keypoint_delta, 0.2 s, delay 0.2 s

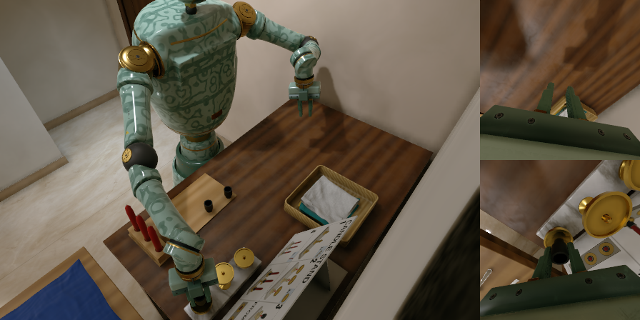R -122 811 284, 7 98 -20, 96 -2 26, 29. L 238 718 942, 15 98 -13, 95 -18 -25, 24. Base. Camera 897, -2 72 69, 100 2 0

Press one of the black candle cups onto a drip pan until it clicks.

R500503499528499508472500493 L500500500
